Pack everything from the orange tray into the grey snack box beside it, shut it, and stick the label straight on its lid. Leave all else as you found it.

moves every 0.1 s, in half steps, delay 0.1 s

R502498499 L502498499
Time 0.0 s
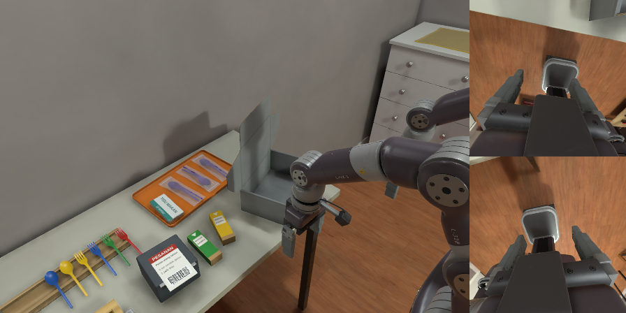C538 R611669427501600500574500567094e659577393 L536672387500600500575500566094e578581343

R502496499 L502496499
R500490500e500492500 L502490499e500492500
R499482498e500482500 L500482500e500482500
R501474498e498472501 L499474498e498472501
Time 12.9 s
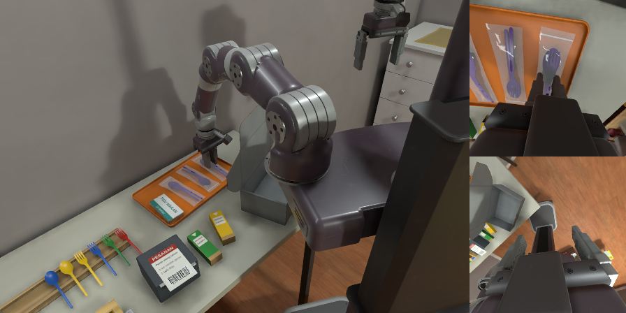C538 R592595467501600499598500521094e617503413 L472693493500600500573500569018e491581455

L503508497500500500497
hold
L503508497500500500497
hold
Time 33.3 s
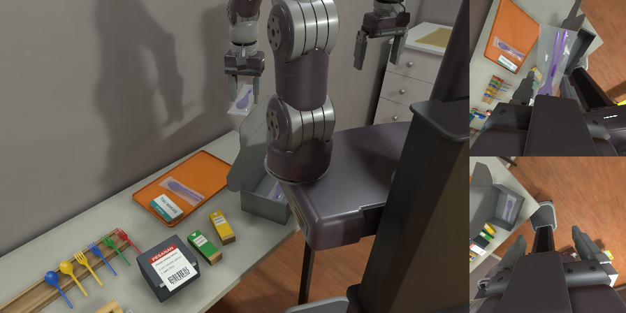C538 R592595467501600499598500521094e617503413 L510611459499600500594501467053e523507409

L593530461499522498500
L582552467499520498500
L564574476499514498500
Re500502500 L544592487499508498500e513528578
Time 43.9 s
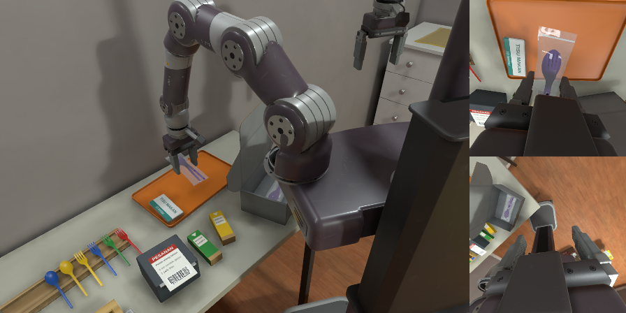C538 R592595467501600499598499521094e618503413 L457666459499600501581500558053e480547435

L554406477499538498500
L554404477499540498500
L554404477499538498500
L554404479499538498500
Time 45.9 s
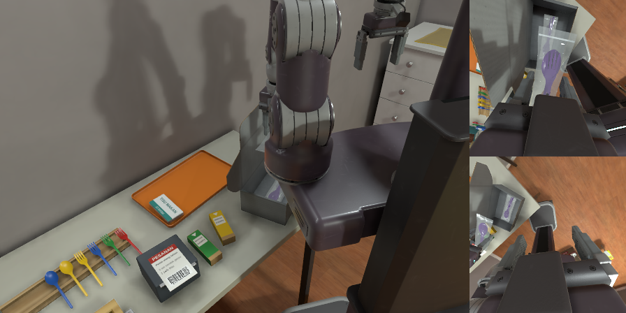C538 R592595467501600499598500521094e618504413 L527634446500600500588500452053e527513418

L519602521
Re498500501 L517602522e515592577
Re500498500 L515600521e513592563
Re498498501 L505584515e506580540
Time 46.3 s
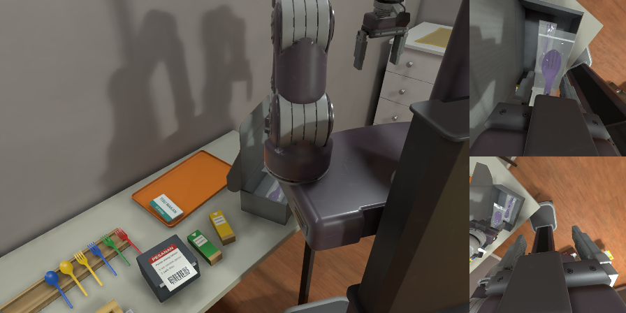C538 R592595467501600499598500521094e618504413 L531659452500600499588500452053e531535442

Re501498502 L494562508e496562516
L492532502502500499500
hold
hold
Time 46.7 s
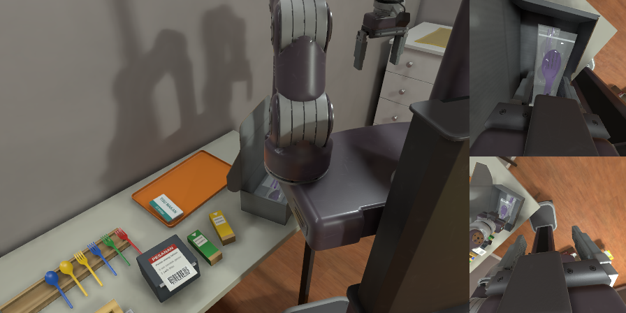C538 R592595467501600499598500521094e618503413 L531670453500600500588500452053e530544444

hold
L497520503
L494542506e494540529
Re499494502 L489554505e491552547
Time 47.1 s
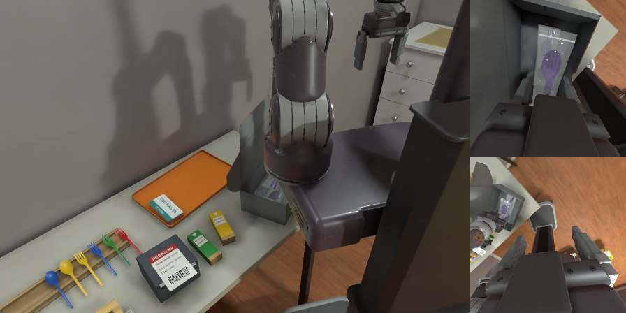C538 R592595467501600499598500521094e618503413 L530672454500600500588500452053e530545444

L489556505e491556540
L492550502e494550527
L496540501
L498534499
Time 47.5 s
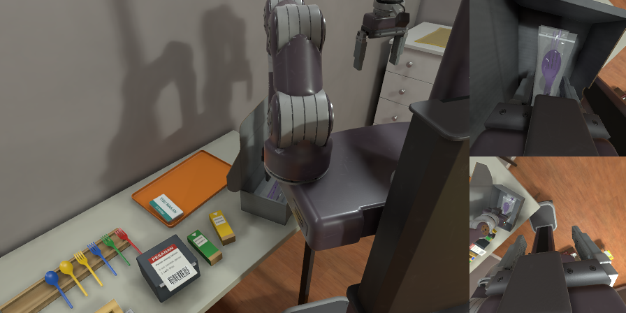C538 R592595467501600499598500521094e618503413 L528685455500600500588500452053e528558453

L499530498500500500513
L499516498
L500504500
hold
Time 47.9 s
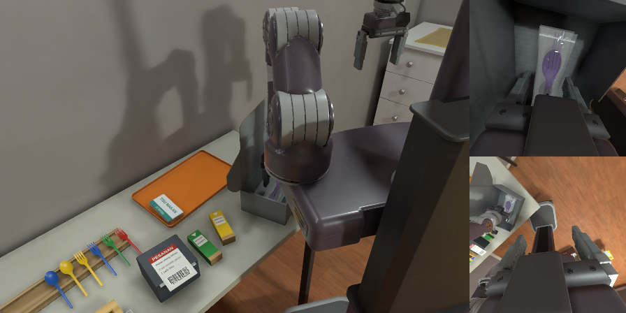C538 R592595467501600499598500521094e618503413 L528690455500600500588499452066e527563454

hold
hold
hold
L501472498
L505440494
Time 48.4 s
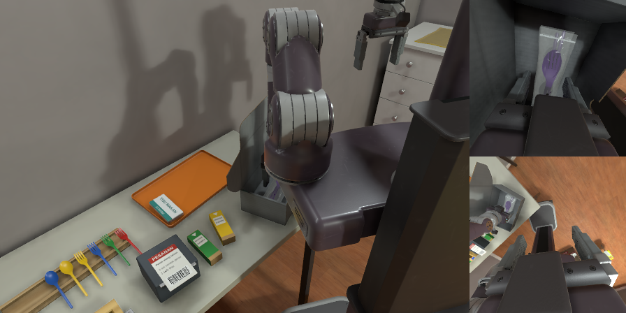C538 R592595467501600499598500521094e618503413 L528690455500600500588499452066e527563454

L508414493
Re500502500 L508400491e509404468
Re499502498 L503392491e505396467
L498392488e498398446
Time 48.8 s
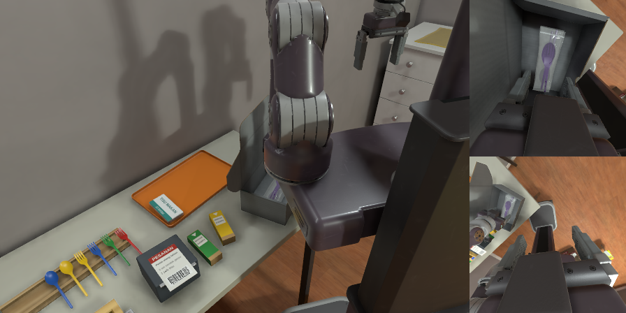C538 R592595467501600499598500521094e618503413 L529671454500600500588500452066e529547449

L491394484e490406426
L483396478e486412412
L478396475
L476396476
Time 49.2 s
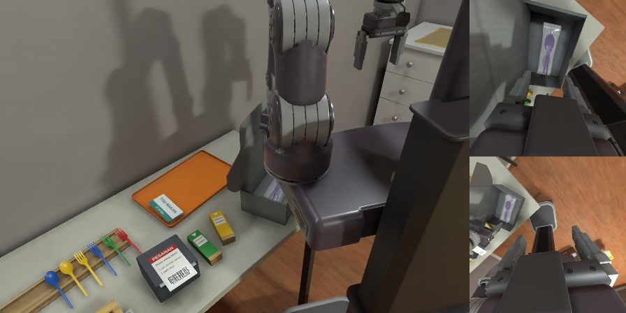C538 R592595467501600499598500521094e618504413 L526645451500600501588500452066e526521429

L476396476
L474398477
L464402480498498501500
L450410482498492501503
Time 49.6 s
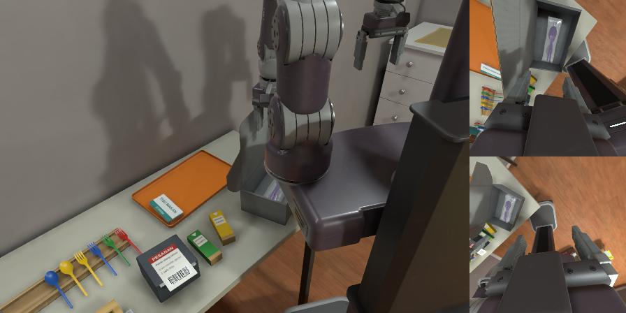C538 R592595467501600499598500521094e618504413 L521626447500600501588500453066e525511412

L431426486498486501500
L413446489498480501500
L400474495498476501500
L394496501499472502505
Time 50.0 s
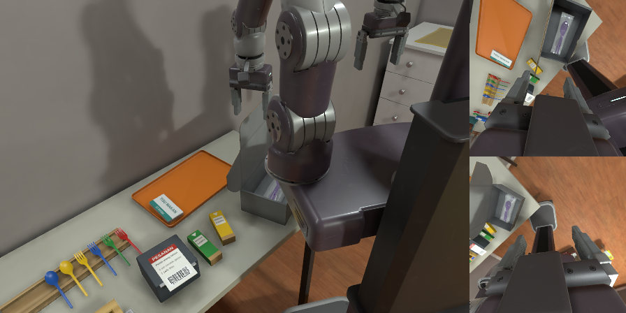C538 R592595467500600499598500521094e618504413 L503612444501600501594499465069e523506399

L394516501499468502500
L397534498499466502500
L406554495499464502500
L419568494499462502500
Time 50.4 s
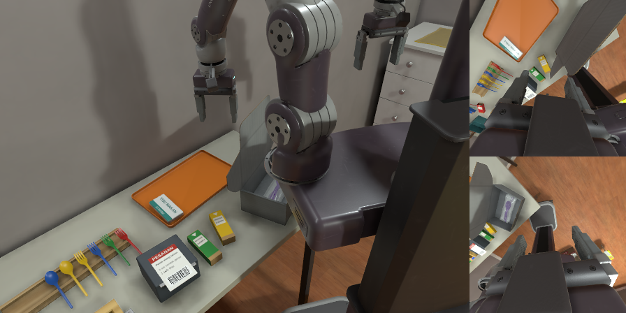C538 R592595467500600499598500521094e618504413 L481619444501600500599499489074e510510408

L429580493499462502500
L435586493499464504500
L439588492501464504500
L441588493501464502500
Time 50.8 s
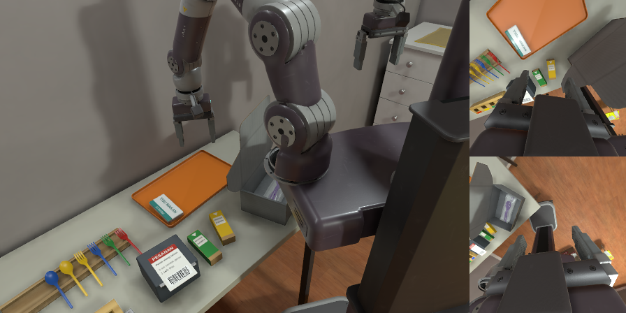C538 R592595467500600499598500521094e618504413 L467637443501600500599499516074e494521417

L441588491501464502500
L439588492499464502500
L439588492501462502500
L439588492501462504500
